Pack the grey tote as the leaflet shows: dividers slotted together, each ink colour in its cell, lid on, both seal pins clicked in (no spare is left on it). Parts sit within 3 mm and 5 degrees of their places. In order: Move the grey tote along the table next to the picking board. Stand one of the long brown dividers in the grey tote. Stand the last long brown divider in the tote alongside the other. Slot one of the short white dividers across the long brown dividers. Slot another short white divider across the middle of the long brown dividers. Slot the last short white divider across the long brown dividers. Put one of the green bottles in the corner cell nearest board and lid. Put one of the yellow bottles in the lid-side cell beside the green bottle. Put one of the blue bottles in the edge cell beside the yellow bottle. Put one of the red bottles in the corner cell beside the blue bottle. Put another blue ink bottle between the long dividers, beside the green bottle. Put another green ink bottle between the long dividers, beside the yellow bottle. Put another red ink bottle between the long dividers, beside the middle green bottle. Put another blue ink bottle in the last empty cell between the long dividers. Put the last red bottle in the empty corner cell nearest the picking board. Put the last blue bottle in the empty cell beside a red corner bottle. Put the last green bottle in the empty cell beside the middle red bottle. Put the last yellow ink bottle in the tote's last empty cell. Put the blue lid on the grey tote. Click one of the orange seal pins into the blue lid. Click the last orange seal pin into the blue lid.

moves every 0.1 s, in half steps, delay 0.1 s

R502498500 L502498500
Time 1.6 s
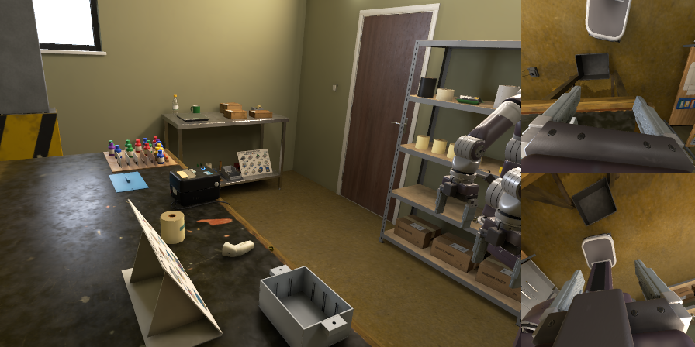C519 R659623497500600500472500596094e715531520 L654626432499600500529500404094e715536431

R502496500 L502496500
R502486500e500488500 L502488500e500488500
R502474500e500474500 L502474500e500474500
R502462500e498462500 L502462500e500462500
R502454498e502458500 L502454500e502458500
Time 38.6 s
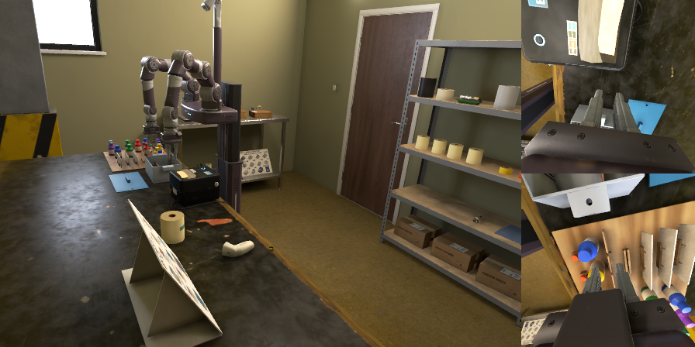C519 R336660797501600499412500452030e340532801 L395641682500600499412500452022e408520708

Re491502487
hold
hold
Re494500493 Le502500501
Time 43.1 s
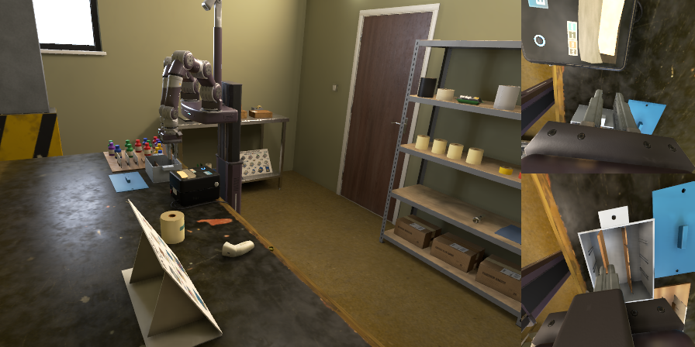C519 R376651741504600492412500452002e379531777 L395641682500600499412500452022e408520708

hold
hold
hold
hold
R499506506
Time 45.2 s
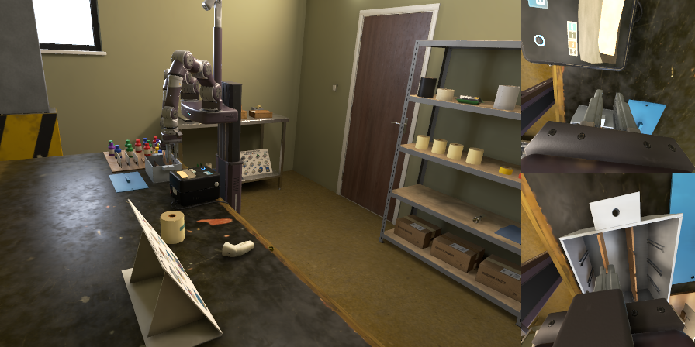C519 R376669741501600501412501453002e380547771 L395641682500600499412500452022e408520708

R501542503
R501534503
R501526503
R501518503
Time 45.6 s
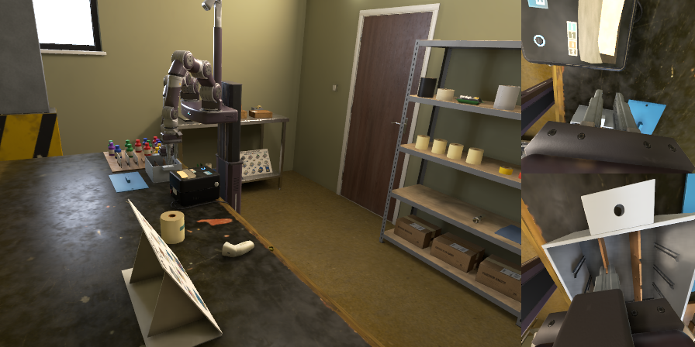C519 R376678741501600500412501453002e380555769 L395641682500600499412500452022e408520708

R501512503
R501506503
hold
hold
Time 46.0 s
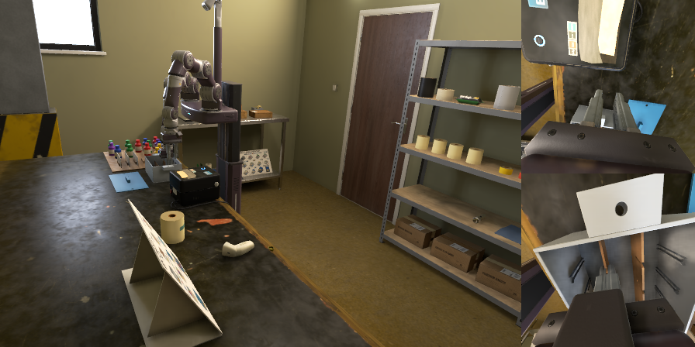C519 R376680741500600500412501453002e380558769 L395641682500600499412500452022e408520708

R501500503498500499514
hold
hold
hold
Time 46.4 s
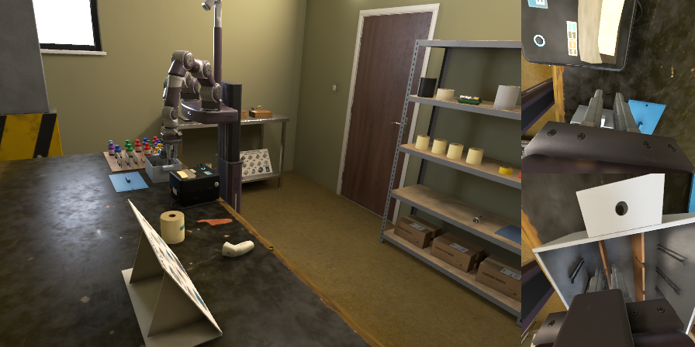C519 R376680741501600500412501453016e380558769 L395641682500600499412500452022e408520708

R501482503
R501454503
R501430503
R500422504
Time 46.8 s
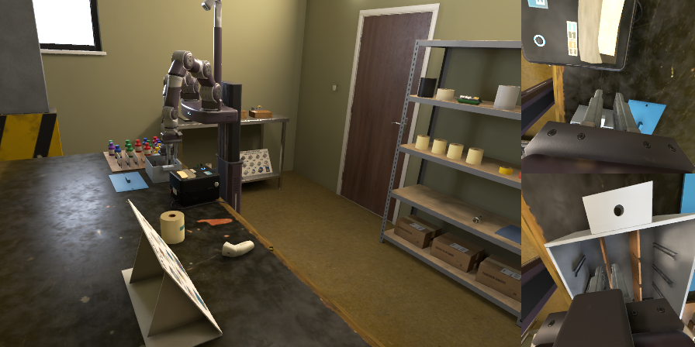C519 R376674741501600500412500453016e380554770 L395641682500600499412500452022e408520708

R486428516
R459442536
R434462555
R418484567
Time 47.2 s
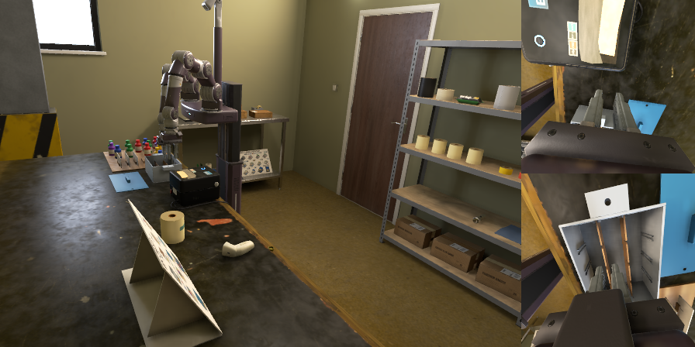C519 R371661745501600499412500453016e377540773 L395641682500600499412500452022e408520708

R411496573502500501514
R411498573
R411498573
R411500573
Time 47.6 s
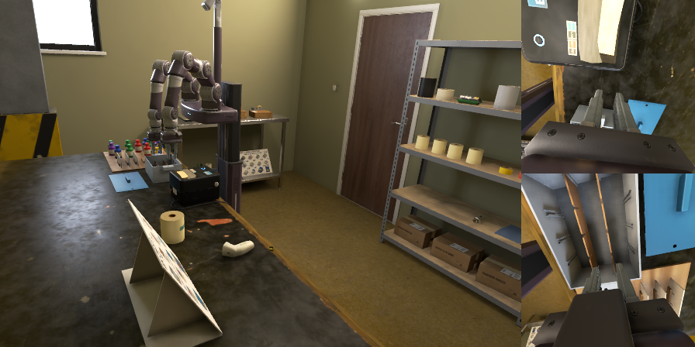C519 R353660759501600499412501453030e363536779 L395641682500600499412500452022e408520708

R410500575502498501500
R410498575
R409498577
R412500576501500503500
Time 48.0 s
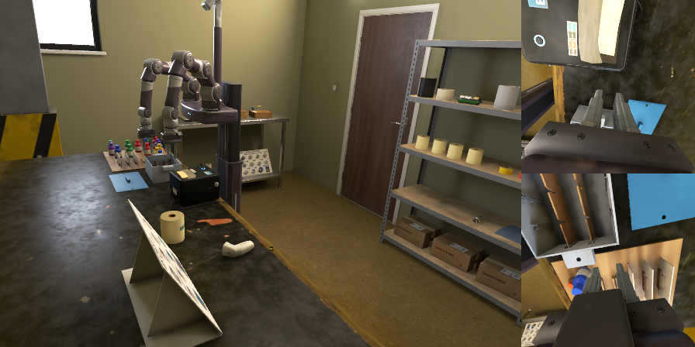C519 R334660774502600500412501452030e348535789 L395641682500600499413500452022e408520708

R412500576
R410500575
R421498565
R441498550
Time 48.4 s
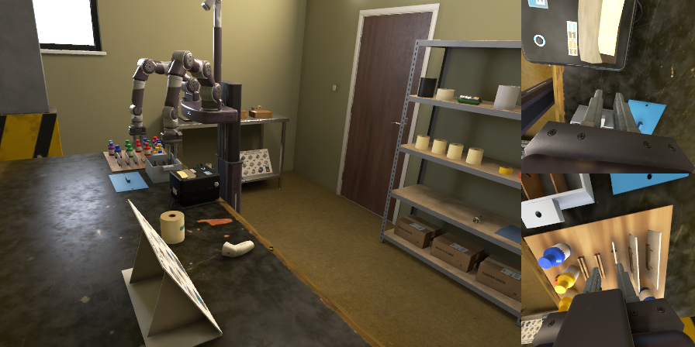C519 R316660788501600499412501452030e334535801 L395641682500600499413500452022e408520708

R465498532
R485498517
R497500505
hold
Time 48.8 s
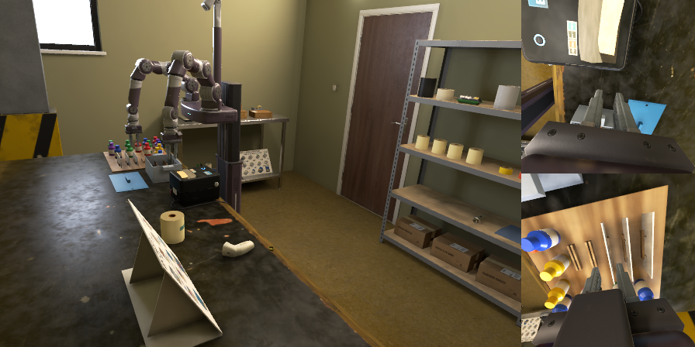C519 R310660794501600500412501452030e329536807 L395641682500600499413500452022e408520708

hold
R499498502
hold
R499514502500498500485
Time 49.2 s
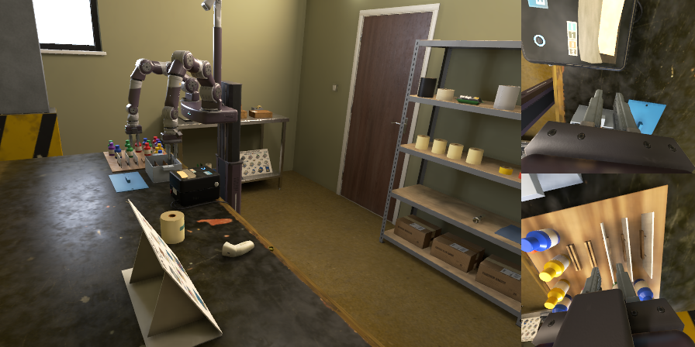C519 R310660793501600500412501452030e329536807 L395641682500600499412500452022e408520708

R500542500
R500564500500498500500
R500572500
R500564500
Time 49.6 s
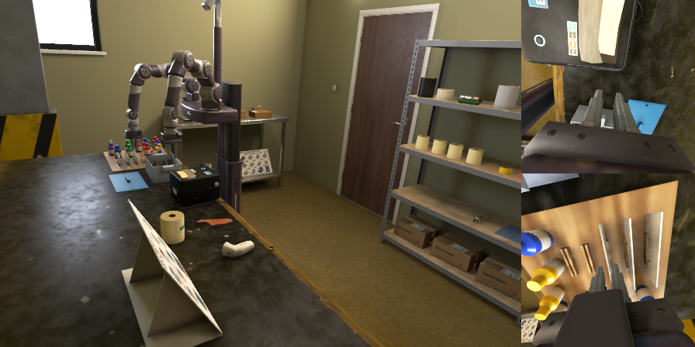C519 R309669793501600500413501451015e327543805 L395641682500600499412500452022e408520708

R501548503
R503528504
hold
hold
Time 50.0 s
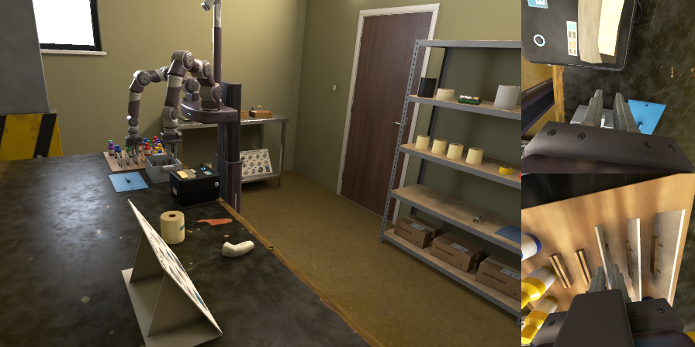C519 R309679793501600500413501451015e326553804 L395641682500600499412500452022e408520708

hold
R501500503499500502485
hold
R501498503500500500500
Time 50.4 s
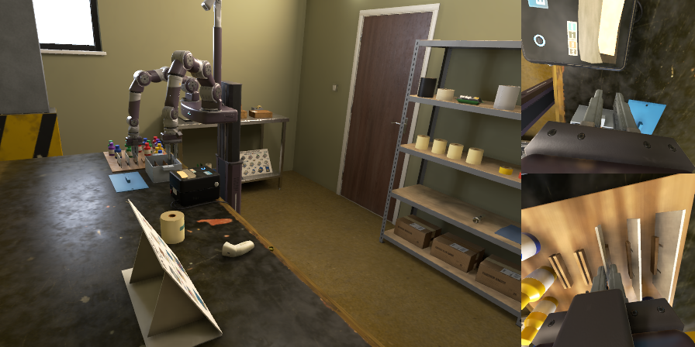C519 R309679793500600500413500451002e326553804 L395641682500600499412500452022e408520708

hold
R501486503
R501462503
R501432503
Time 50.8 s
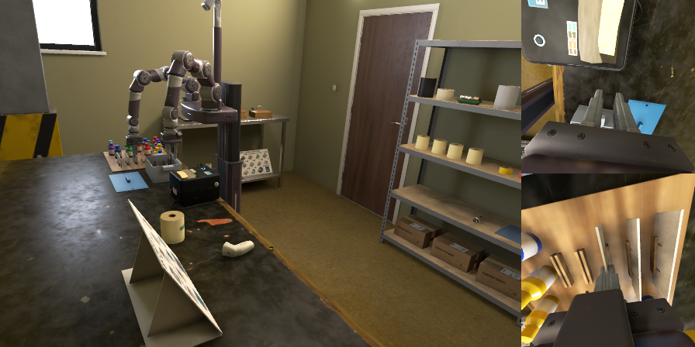C519 R309677793500600500413500451002e326553804 L395641682500600499412500452022e408520708

R502408501
R504400500
R508404497
R517424488501508498500
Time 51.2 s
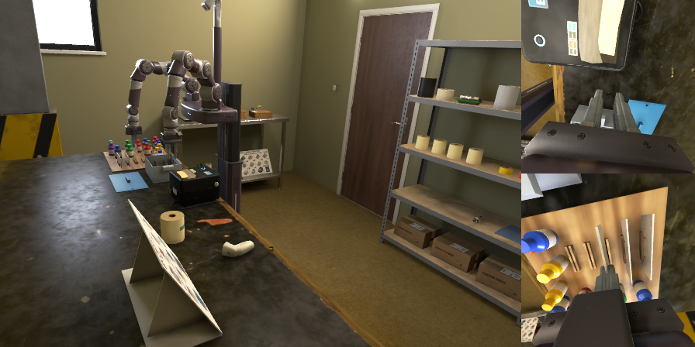C519 R310658793500600500413499451002e329537806 L395641682500600499412500452022e408520708

R529452476498520499500
R540478466498532499500
R549492457496536498500
R555498453496538498500
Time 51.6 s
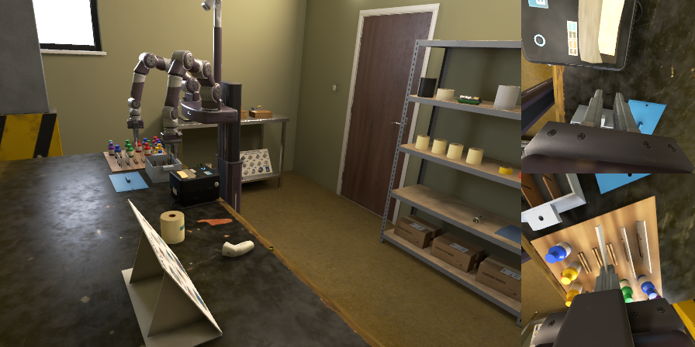C519 R316650787499600499406499466002e336527805 L395641682500600499412500452022e408520708

R556500451496538500500
R556502451496538500500
R555502453496538500500
R555500453496538500500
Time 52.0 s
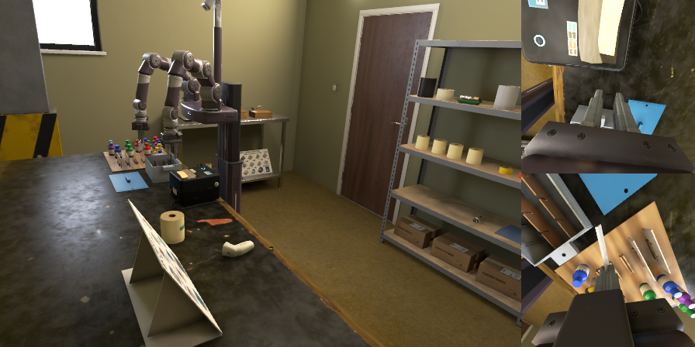C519 R327650776498600497400498493002e344527797 L395641682500600499412500452022e408520708

R555500453496538500500
R556500451496538500500
R554500450496538500500
R553500452496538500500
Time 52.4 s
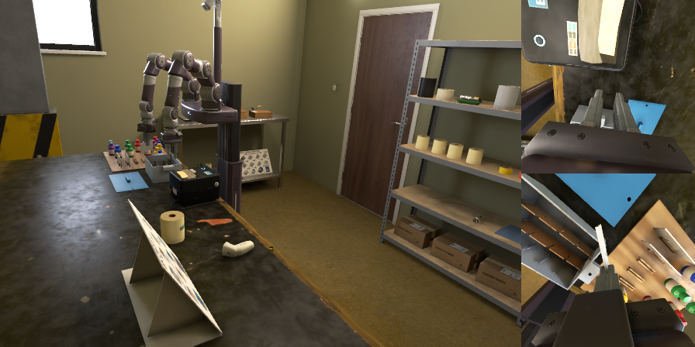C519 R338650766496600496402497521002e353527790 L395641682500600499412500452022e408520708

R555500453496538500500
R555500453496538500500
R555500453496538500500
R555500453494538499500
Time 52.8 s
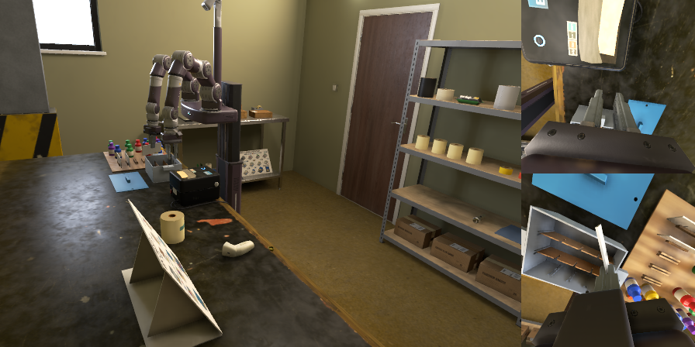C519 R349651755494600495412497547002e362528784 L395641682500600499412500452022e408520708

R557500454494538499500
R555502453496538498500
R555502453496538498500
R554500455496538500500
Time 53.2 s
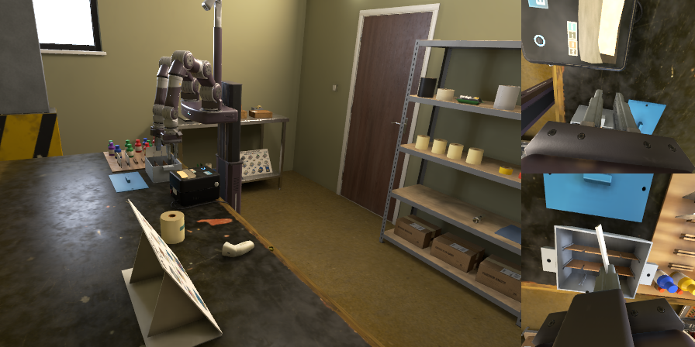C519 R360651745492600495428498569002e372531780 L395641682500600499412500452022e408520708

R554498455496538500500
R547498460496534500500
R536496470496524500500
R523496484498516499500
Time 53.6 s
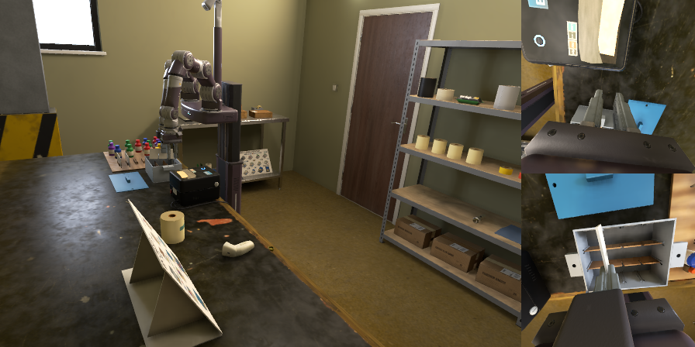C519 R371652736490599495448499585002e380534776 L395641682500600499412500452022e408520708

R510498493
R504500500
R501500503
R501500503
hold
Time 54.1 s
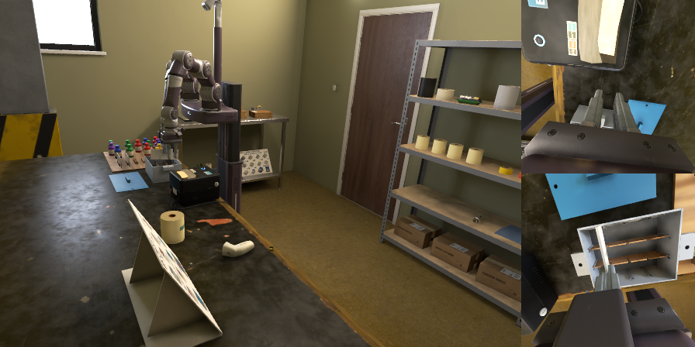C519 R373651734490599495452500588002e383536776 L395641682500600499412500452022e408520708

hold
hold
R500508504499502502500
R499518506
R500520504
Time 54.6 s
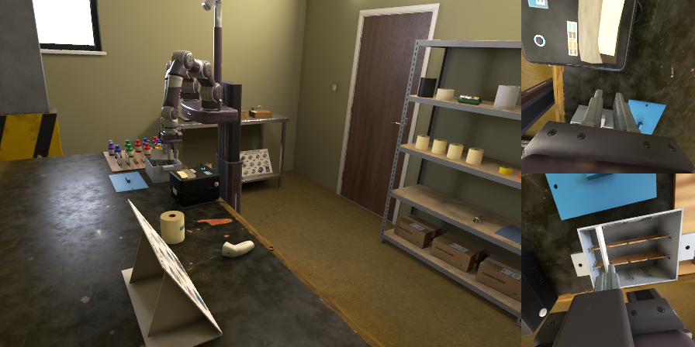C519 R373652734490599495453500588002e383536775 L395641682500600499412500452022e408520708

R501516503
R504512506
R506510507
R505510504503500495500
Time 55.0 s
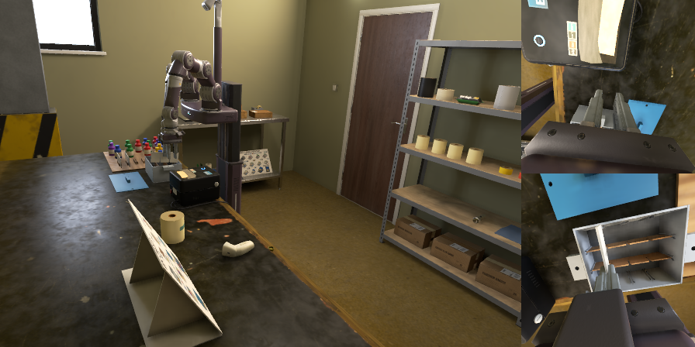C519 R373656734489599495453500588002e383539774 L395641682500600499412500452022e408520708

R501512503507500490500
R497514501506500487500
R497516501506500487500
R497518501
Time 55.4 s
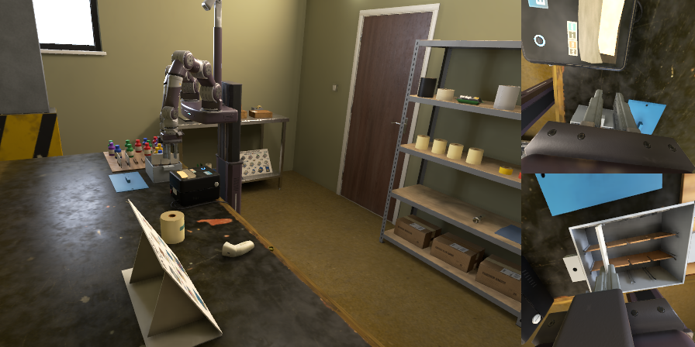C519 R373659734495600498453499588002e381542773 L395641682500600499412500452022e408520708

R499522502503500495500
R499526502
R501532503
R501538503
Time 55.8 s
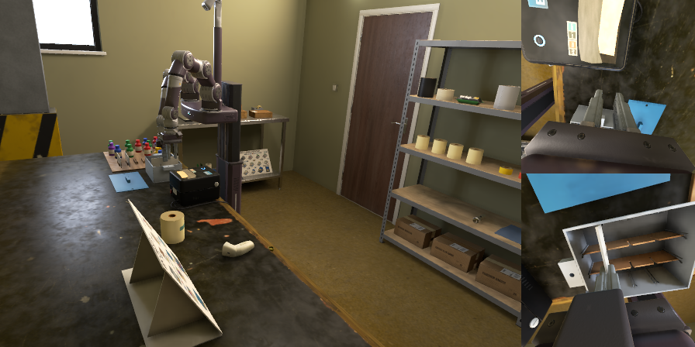C519 R373664734500600501453499588002e379548772 L395641682500600499412500452022e408520708

R501542503
R499544502
R499542502
R501536503
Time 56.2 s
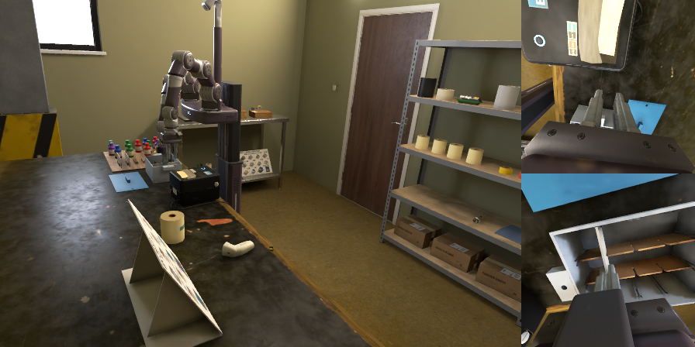C519 R373673734500600501453499588002e378556770 L395641682500600499412500452022e408520708

R501526503
R501518503
R501512503
hold
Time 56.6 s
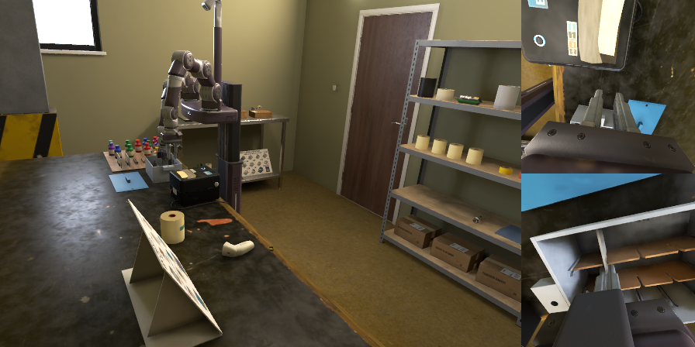C519 R373680734500600501453499588002e378562770 L395641682500600499412500452022e408520708

hold
hold
R501504503499500502514
hold
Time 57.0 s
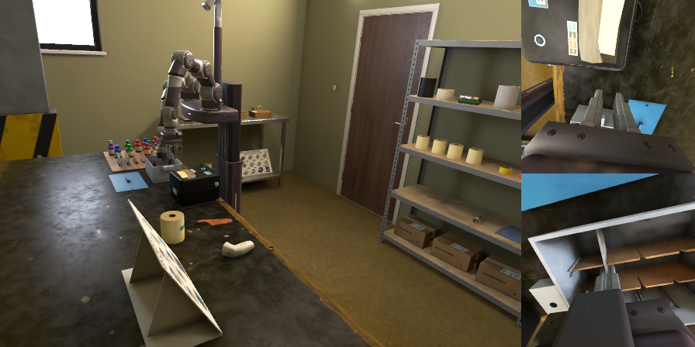C519 R373680734500600501453499588002e378562770 L395641682500600499412500452022e408520708

hold
R501498503498500499500
R500482504
R500452504
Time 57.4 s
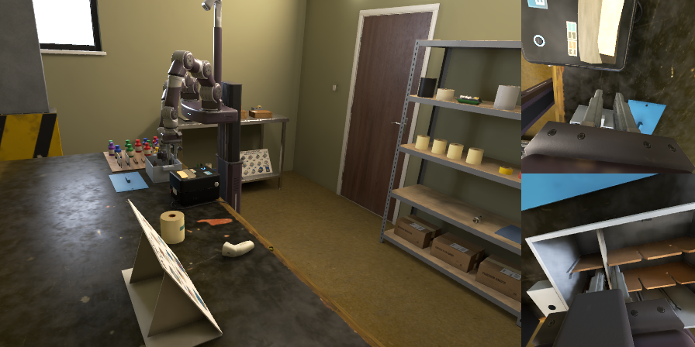C519 R373681734499600500453499588016e378563770 L395641682500600499412500452022e408520708

R501428503
R501420503
R494428508502496501500
R478442518502486501500e486444507 Le503502499
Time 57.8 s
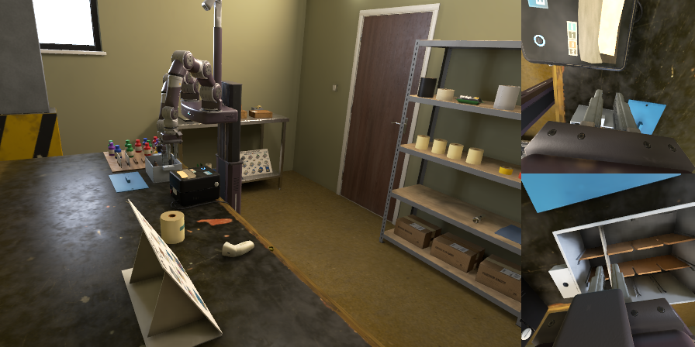C519 R373668734499600499453500588016e378551771 L395641682500600499412500452022e408520708

R461464531502476501500
R447482542500468500500
R439496546500464500514
R436498547502462501500
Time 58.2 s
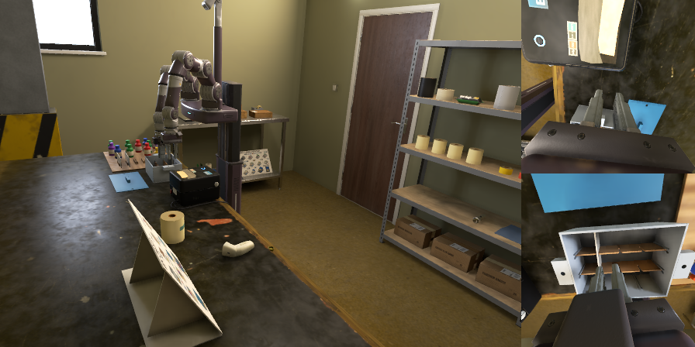C519 R365660739499600499440500580016e373542774 L395641682500600499412500452022e408520709

R437498550502460501500
R438498548502460501500
R438498548502462501500
R438498548499462502500
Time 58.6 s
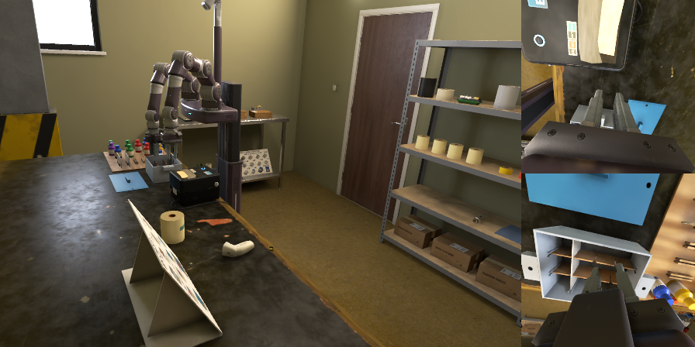C519 R352660749500600500420500560030e363539778 L395641682500600499412500452022e408520709

R438498548499462502500
R438500548502462501500
R436498547502460501500
R436498547501460503500
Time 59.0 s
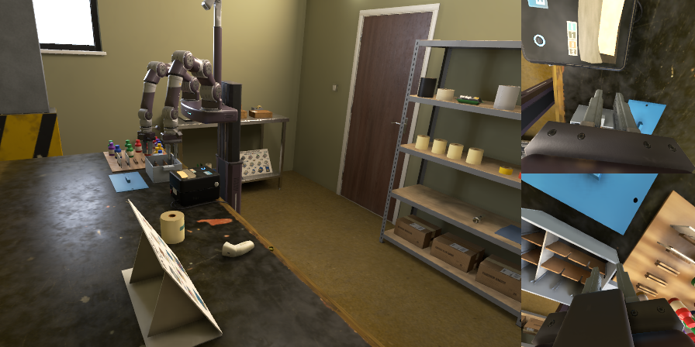C519 R339660758500600499406500535030e353538783 L395641682500600499412500452022e408520709

R437498550501462503500
R437498550502462501500
R438498548500462500500
R436498547499460502500
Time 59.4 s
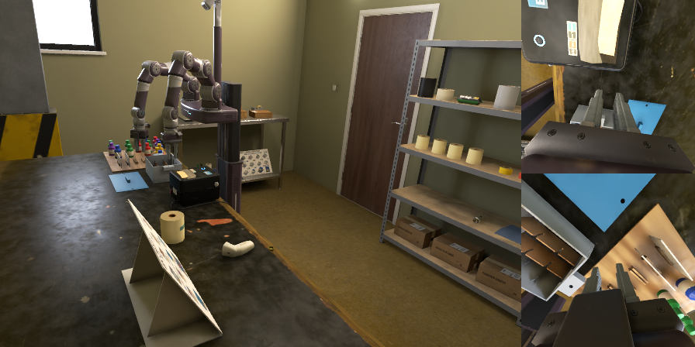C519 R326660768500600500400500508030e344538790 L395641682500600499412500452022e408520709

R436498547501460503500
R436498547501462503500
R438498548500462500500
R438498548500462500500
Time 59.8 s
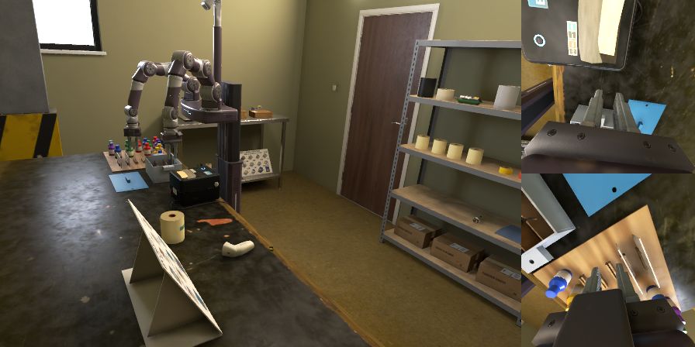C519 R312660777500600499402500479030e335539798 L395641682500600499412500452022e408520708

R442498544501464503500
R452496537501470503500
R468496525501480503500
R487500514
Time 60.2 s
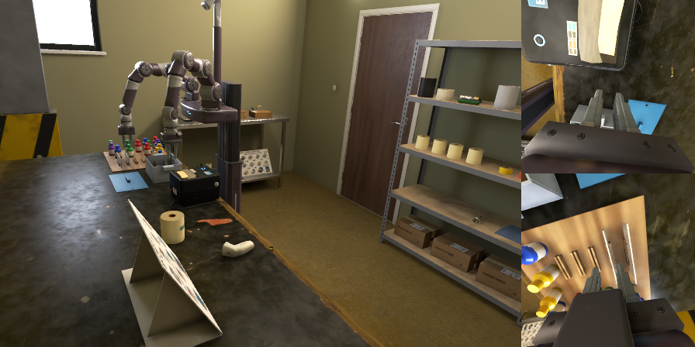C519 R300660786500600499411500455030e328540805 L395641682500600499412500452022e408520708

R498500504500498500500
hold
hold
hold
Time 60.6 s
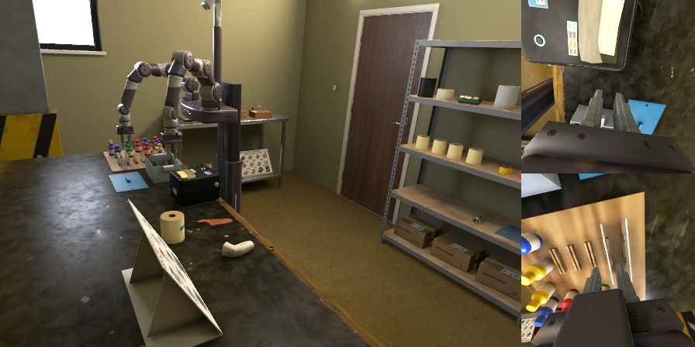C519 R299660787501600499412500452030e327541806 L395641682500600499412500452022e408520709

R501528503501500503485
R502556501501498503500
R504572502
R501570503
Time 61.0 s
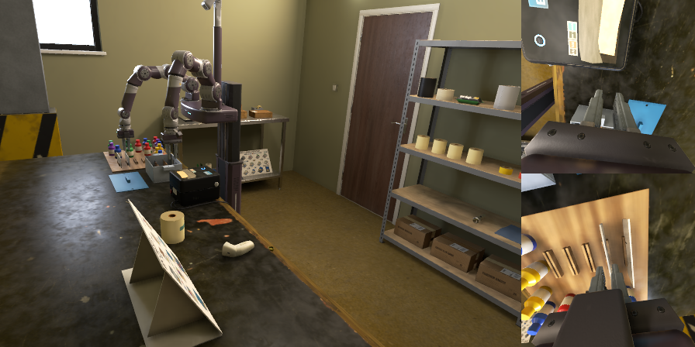C519 R299667787500600500413500451015e326546805 L395641682500600499412500452022e408520709

R501556503
R501538503
R503520504
hold
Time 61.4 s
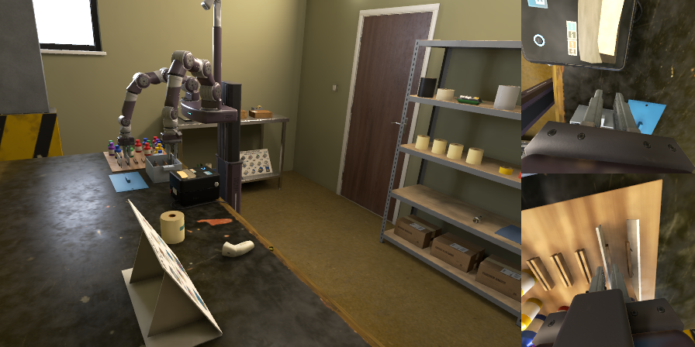C519 R299678787500600500413500451015e325557804 L395641682500600499412500452022e408520709

R501500503500500500500
R499498502500500500485
hold
hold
